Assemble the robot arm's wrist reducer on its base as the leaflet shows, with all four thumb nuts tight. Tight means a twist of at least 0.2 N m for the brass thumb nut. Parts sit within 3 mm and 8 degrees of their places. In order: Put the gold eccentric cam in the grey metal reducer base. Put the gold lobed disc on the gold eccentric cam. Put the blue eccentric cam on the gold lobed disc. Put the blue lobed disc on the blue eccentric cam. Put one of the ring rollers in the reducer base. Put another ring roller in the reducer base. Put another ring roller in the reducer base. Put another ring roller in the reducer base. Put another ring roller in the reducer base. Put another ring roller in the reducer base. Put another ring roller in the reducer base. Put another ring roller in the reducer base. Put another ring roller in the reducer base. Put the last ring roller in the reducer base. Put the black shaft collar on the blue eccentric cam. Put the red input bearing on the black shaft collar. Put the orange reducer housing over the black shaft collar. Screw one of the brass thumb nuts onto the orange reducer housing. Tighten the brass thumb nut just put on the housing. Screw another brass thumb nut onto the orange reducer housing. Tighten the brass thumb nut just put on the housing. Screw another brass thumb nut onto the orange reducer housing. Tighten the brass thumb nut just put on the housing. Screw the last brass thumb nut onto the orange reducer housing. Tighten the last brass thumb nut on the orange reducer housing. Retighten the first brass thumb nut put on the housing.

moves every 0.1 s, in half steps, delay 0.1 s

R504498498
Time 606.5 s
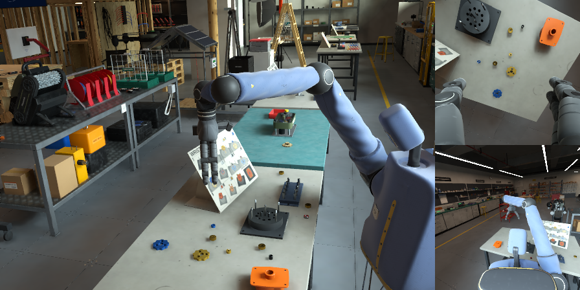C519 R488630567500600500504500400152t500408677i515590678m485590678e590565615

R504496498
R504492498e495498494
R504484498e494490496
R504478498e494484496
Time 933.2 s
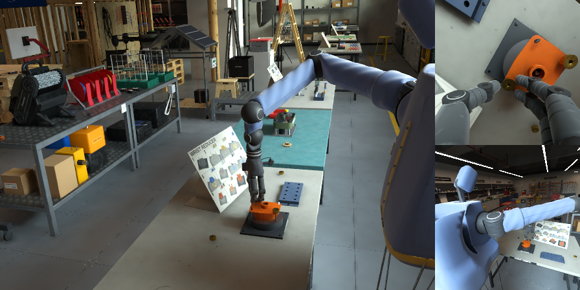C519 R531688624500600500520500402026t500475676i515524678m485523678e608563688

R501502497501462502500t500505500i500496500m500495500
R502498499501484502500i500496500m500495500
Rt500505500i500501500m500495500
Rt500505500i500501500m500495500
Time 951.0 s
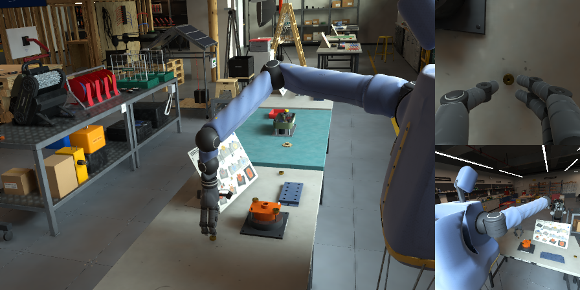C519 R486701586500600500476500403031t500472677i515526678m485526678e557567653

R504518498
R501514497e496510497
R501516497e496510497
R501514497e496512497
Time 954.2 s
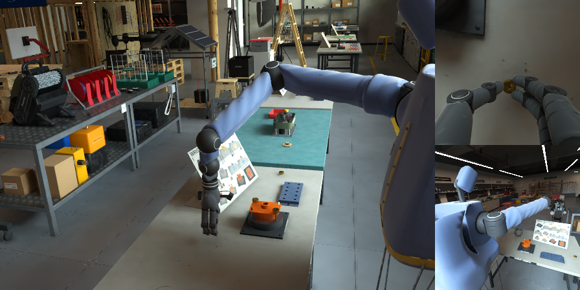C519 R487701585500600500477500403014t500482676i515518678m485518678e557567654

R544442516500434500500
R551450521501420497500e539450529
R556458521501412497500e537454524
R556464521501410497500e540458527
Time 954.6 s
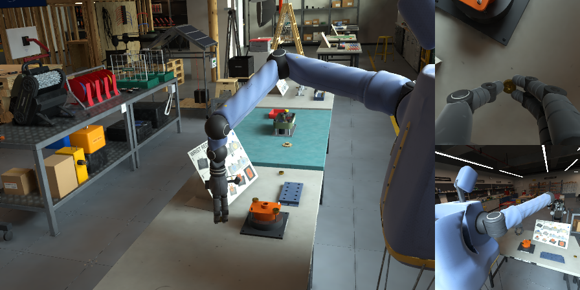C519 R494690588499600500514500401014t500482676i515518678m485518678e564555659

R556470521500410500500e543464528
R556474523500410500500e545466527
R556478523502410499500e541470524
R558480522501410497500e541476524
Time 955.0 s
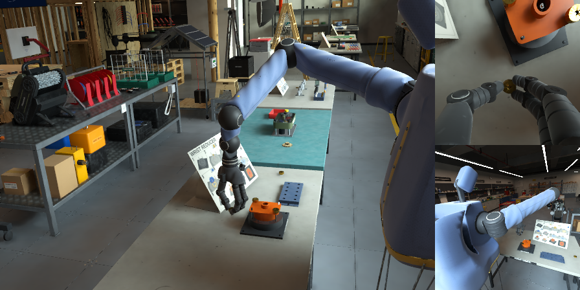C519 R506683593499600500572500431014t500482676i515518678m485518678e574546665

R556482521501410497500e545478527
R556484523500410500500e550480528
R556486521500408500500e550480528
R556488521502410499500e547498530
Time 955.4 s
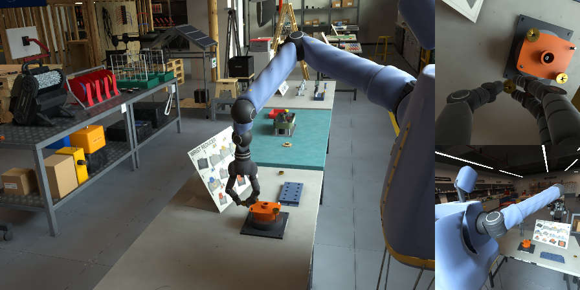C519 R518680599499600500600501492014t500482676i515518678m485518678e584540670

R558490522502410499500e554526540
R558492522502410499500e556522539
R556494523500408500500e556506532
R556496521502408499500
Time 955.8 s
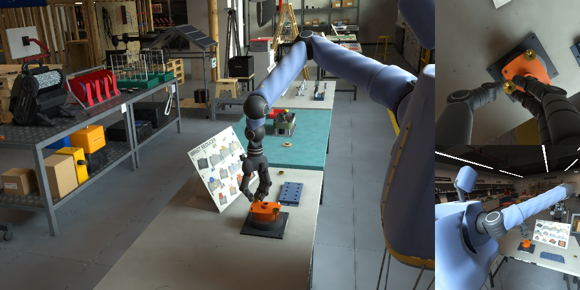C519 R531678605499600500579501562014t500482676i515518678m485518678e595542677

R557498520502410499500e559532537
R556500521502410499500e563542540
R556506523500410500500e565538536
R555510519500412500500e565546536
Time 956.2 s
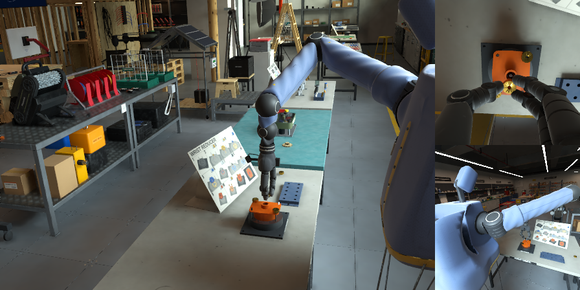C519 R543678610499600500522501597014t500482676i515518678m485518678e608545684

R550516519502418499500e556544530
R541524515502436499500
R524526508502458499500
R513516503502480499500
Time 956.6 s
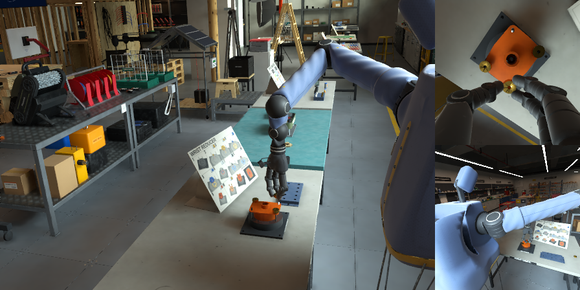C519 R554681614499600499465501594014t500482676i515518678m485518678e618553690

hold
R503498496
R503498496500500500500t500507497i500492497
hold
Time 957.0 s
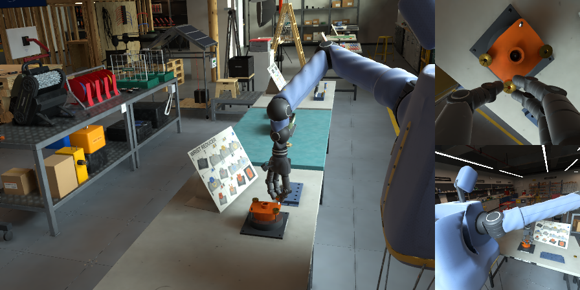C519 R555684615499600499457500590014t500482676i515518678m485518678e619554690

hold
R498500501
R496504502
R500504500
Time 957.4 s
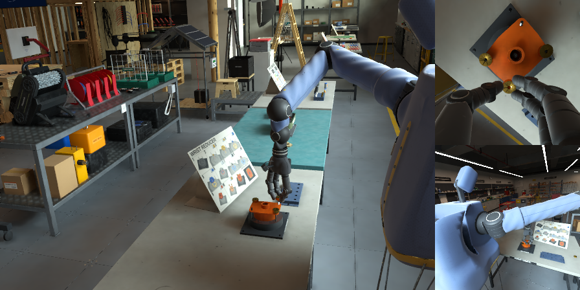C519 R555684615499600499456500590014t500481676i515518677m485518678e619555690

R502502499501500502500
R502502499
hold
R503500496
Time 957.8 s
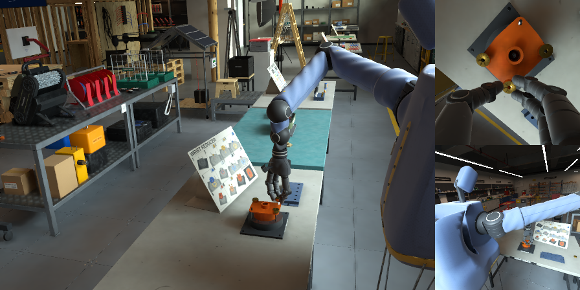C519 R555686616499600499456500590014t500481676i515518677m485518678e619556691

R503502496
hold
R502502499
R501502497
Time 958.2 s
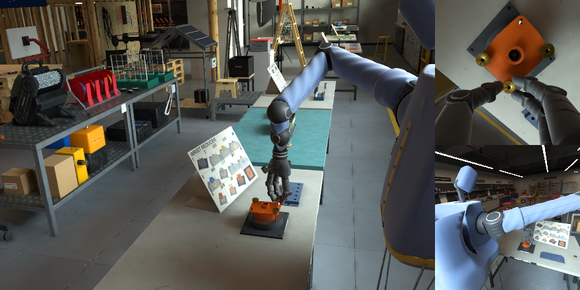C519 R555687616499600500456500590014t500481676i515518677m485518678e619556691

R501504497
R501504497
R501504497
hold
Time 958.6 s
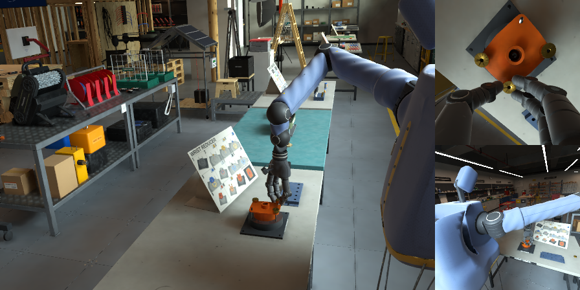C519 R555688616499600499456500590014t500481676i515518677m485518678e619557691

hold
R500498496500526500500
R498498496499556498500e500504500
R498498496499578498500
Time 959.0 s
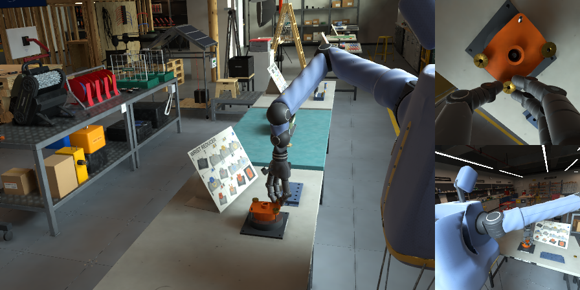C519 R555688616499600500463500593014t500481676i515517677m485517678e618557691

R497498495500590500500e504506504
R496498496500596500500
R496498496500596500500e504508504
R496498496498596501500
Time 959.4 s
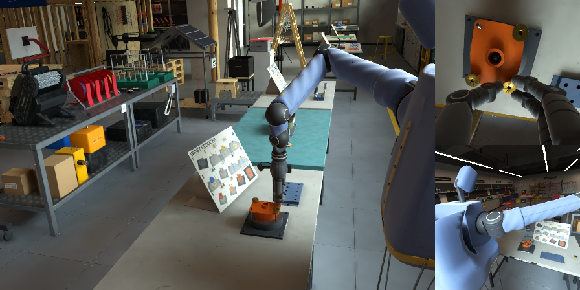C519 R554688616500600500526500597014t500481676i515517677m485518678e617558690

R496498496498596501500e508508503
R495498498500598500500t500507498i500494498m500492497
R495498498500596500500
R495498498498596501500e512510505
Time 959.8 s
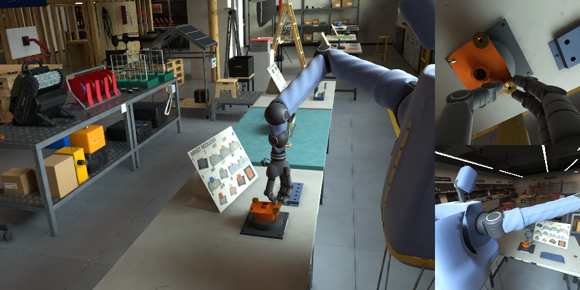C519 R554688616500600500582500557014t500482676i515518677m485519678e617559691

R497498499498596501500
R497498499501598502500
R496498500501596502500e509508504
R497498499500596500500
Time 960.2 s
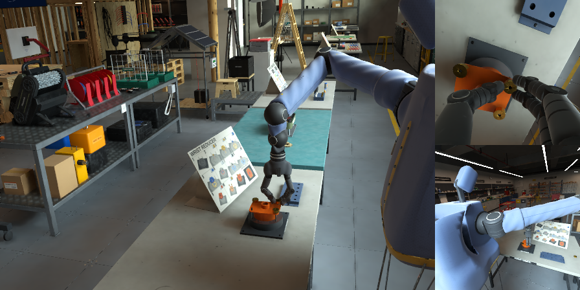C519 R553688616500600499600500497014t500483676i515519677m485519678e618561691

R498498501498596501500t500505498i500491497e510508502
R498498501498596501500
R498498501500598500500
R498498501500598500500e508508503
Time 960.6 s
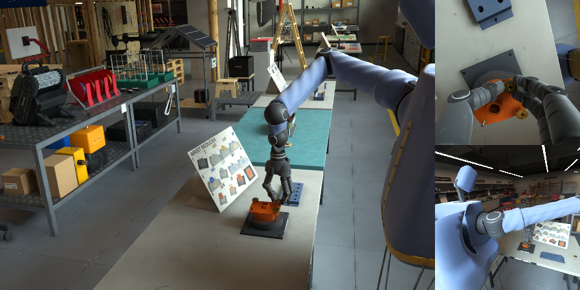C519 R554688617500600499568500427014t500483676i515519678m485519678e620562692

R497498499501596502500i500492498
R497498499501596502500
R498498501500596500500e511508504
R500498500498598501500
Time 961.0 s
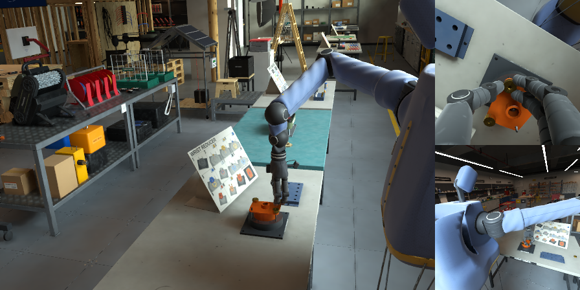C519 R554689617500600500512500401014t500482676i515519677m485518677e620563692

R500498500501598502500e514506506
R500498500501596502500
R499498498500596500500e509506504
R499498498500596500500
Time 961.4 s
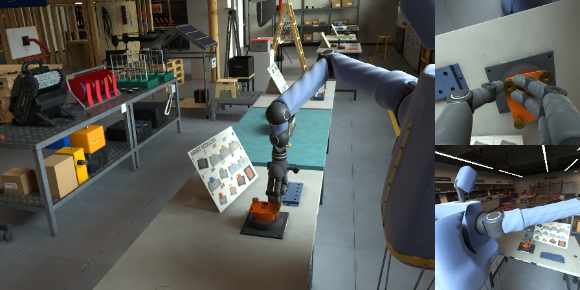C519 R555689617500600499437499423014t500482676i515518678m485517677e621564693

R499498498500598500500e509506504
R501498497500598500500
R501498497500596500500m500495498e509504504
R501498497501584502500
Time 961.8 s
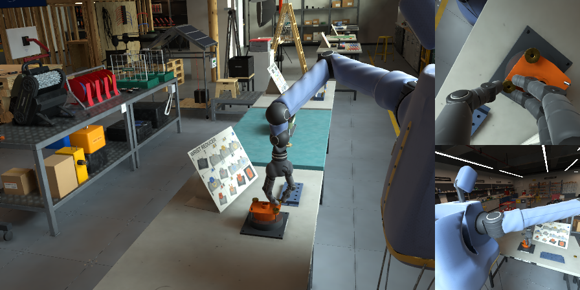C519 R555689617500600499401500483013t500481676i515517677m485516677e622565693

R501498497501568502500t500506498i500495498m500496499
R502498499500542500500t500502500i500499500m500499500
R502498499500518500500t500499500i500501500m500501500
Rt500498500i500503500m500502500
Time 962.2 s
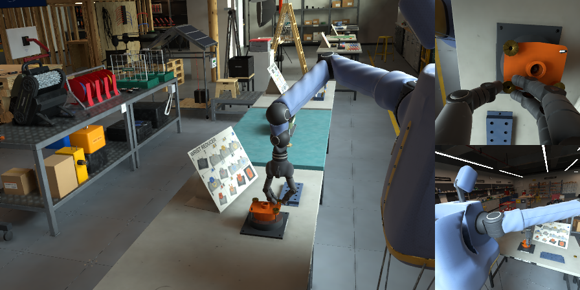C519 R555689616499600499405500530014t500480676i515517677m485516677e622566693

Rt500497500i500504500m500504500
Rm500504500
Rt500498500i500502500
R501496497500496500500
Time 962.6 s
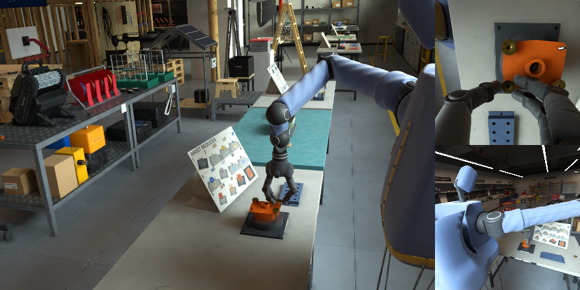C519 R555689617499600499406500534021t500477677i515521678m485520677e622566693

R500494496500474500500
R497490495500448500500i500501500m500501500e502492499
R500490496502424499500i500502500m500502500e500488500
R501488497503412501500t500499500m500502501e505492502
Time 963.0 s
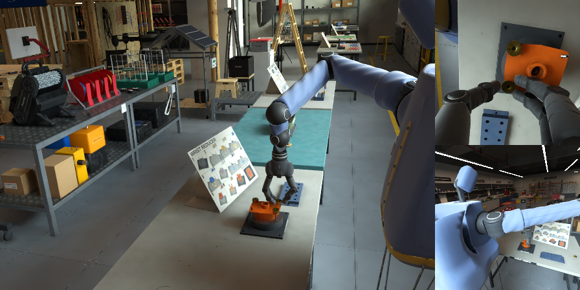C519 R555688616500600499401500516023t500476677i515522678m485521677e622566693

R502490499501408502500e509496500
R500494500500408500500e511498504
R500496500500406500500
R499496498502406499500e500498500
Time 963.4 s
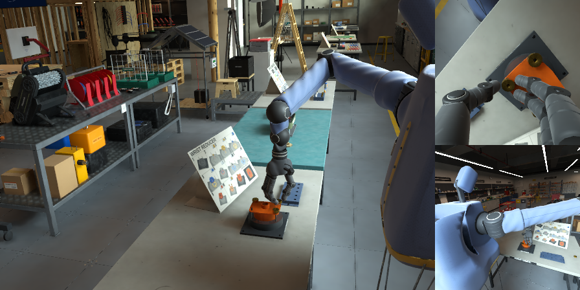C519 R555687617499600499409499458026t500475677i515523678m485523678e622564693

R501498497502406499500
R498498496501408502500e504496500
R499496498501408502500
R499496498500406500500
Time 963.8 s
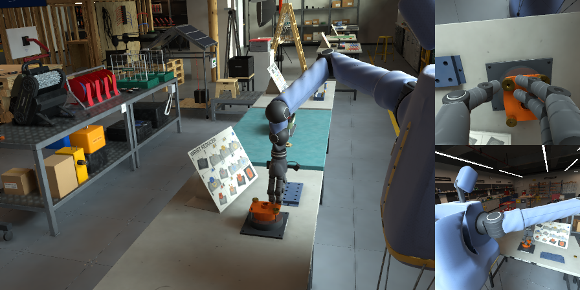C519 R555687617500600499458499409026t500475677i515524678m485523678e621563692

R501498497502406499500e500498500
R498498496503408501500
R498496496501406502500e505496502
R501498497500406500500
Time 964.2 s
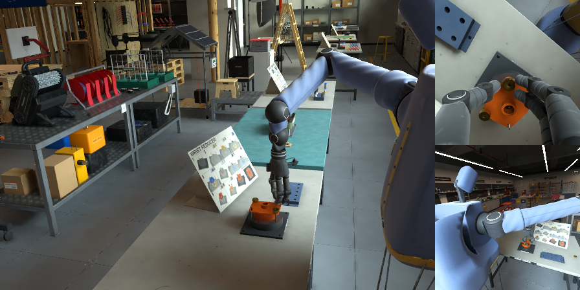C519 R554687617500600500534500406026t500475677i515524678m485523678e620562692

R501496497500408500500
R500498496500406500500e502496499
R500496496501406502500
R500496496501408502500
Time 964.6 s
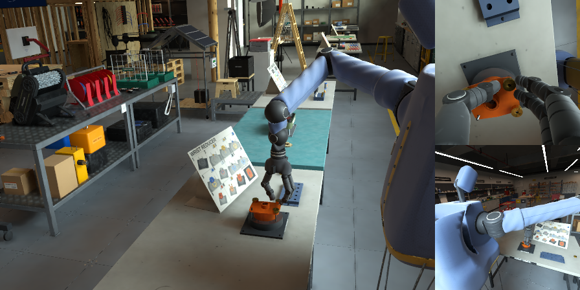C519 R554687617500600499587499450026t500475677i515524678m485523678e620561692

R502496495503408501500e500496500
R502498495503408501500
R500496496500406500500e502496499
R502498495500406500500
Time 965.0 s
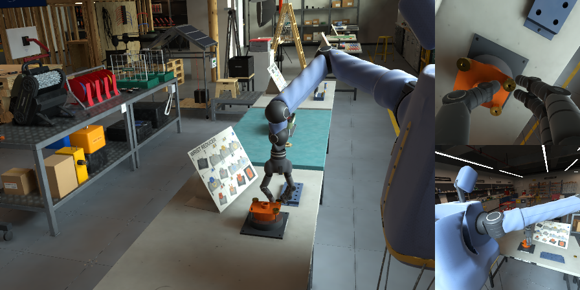C519 R554686616499600500598501517026t500475677i515524678m485523678e619559691

R503496496501406502500e508496503
R504498496500406500500
R503498496500406500500
R503500496502406499500e504498503
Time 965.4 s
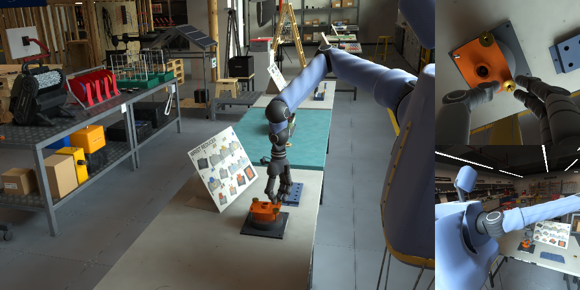C519 R554686616500600499564501576026t500475677i515524678m485523678e619558691

R503500496501408502500
R503504496501410502500e504500500
R504506498500418500500
R503504496500432500500t500504500i500497500m500495500
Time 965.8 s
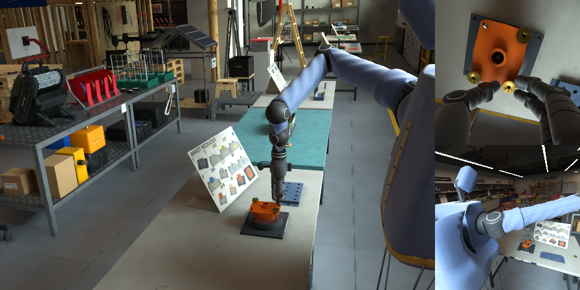C519 R554687616499600499501501600026t500475677i515524678m485523678e618558691

R503500496500460500500t500511500i500489500m500490500
R501498497500484500500t500503499i500498500m500497499
Rt500506498i500496499m500496498
Rt500508496i500497498m500493497
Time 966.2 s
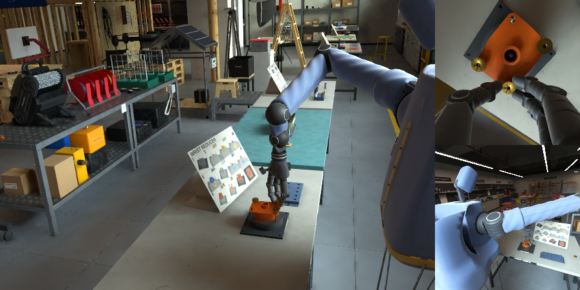C519 R555688616500600499468501595017t500480677i515518678m485519679e618558691

hold
Rt500509497i500495499m500492498
R501496497501504502500t500509497i500496499
R501496497501526502500e505500502
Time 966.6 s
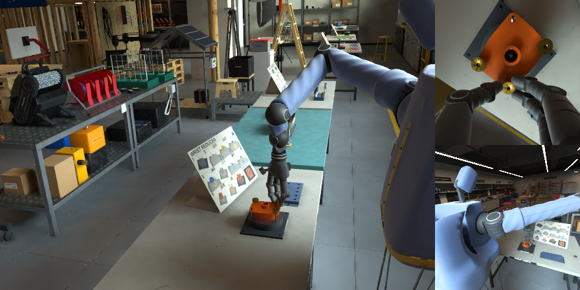C519 R554688616500600499468501595015t500480676i515516677m485518678e618558691

R501496497500554500500t500508497i500498499m500494498
R499498498499576498500t500506498i500499500
R499498498500588500500t500507498e506508504
R501496497500592500500t500508497i500497499m500493497
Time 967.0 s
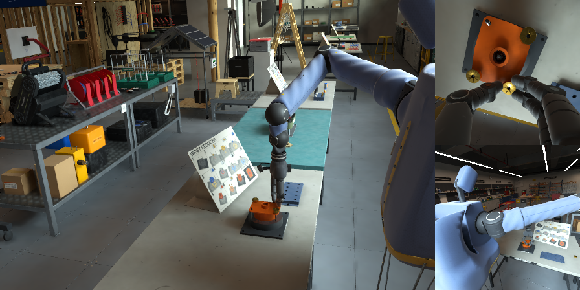C519 R554689616500600499503501600015t500480676i515516677m485519678e618559691

R501496497500594500500t500509496m500492497e509506504
R500498500500592500500i500496498
R499496498500594500500t500508497e506508504
R501496497500594500500
